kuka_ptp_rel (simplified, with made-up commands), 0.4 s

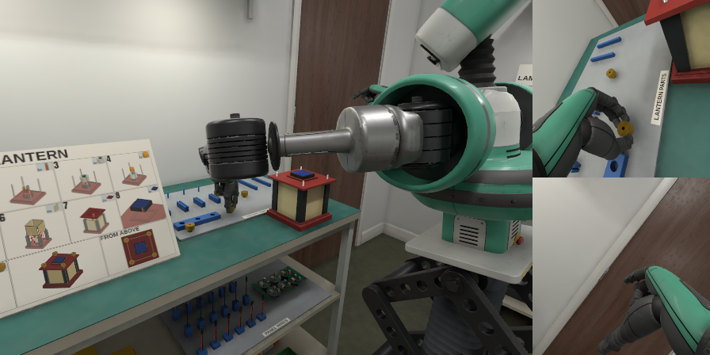R joints 68 96 -48 121 -135 34 -126, 564 -382 329, 65 0 -76, 76 -1 65, 72, tips 16 -12 123, 15 106 123, 6 44 74, -10 40 66, -21 39 59. L joints 90 62 -96 89 104 -42 -29, 570 254 37, 0 -1 -100, -68 74 -1, 18, tips 16 -29 124, 24 -63 125, 6 -61 126, -10 -41 57, -21 -41 52. Torso joints 224. Base. Camera -177 728 416, 73 -61 -30, -63 -78 4

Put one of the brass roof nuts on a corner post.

R: PTP_REL {A1 0.02, A2 -0.23, A3 0.11, A4 -0.11, A5 0.08, A6 0.19, A7 -0.19}
R: GRIP(71.7)
L: PTP_REL {A1 8.96, A2 1.40, A3 -1.85, A4 13.73, A5 -20.18, A6 -4.00, A7 37.48}
L: GRIP(2.6)
L: SET_thumb({thumb_x -0.1, thumb_y -2.6, thumb_z -1.0})
L: SET_index({index_x -0.3, index_y 1.5, index_z -0.5})
L: SET_middle({middle_x -0.1, middle_y 2.0, middle_z -0.9})
L: SET_ring({ring_x 0.2, ring_y -1.0, ring_z -0.5})
L: SET_little({little_x -0.4, little_y -1.0, little_z -0.9})
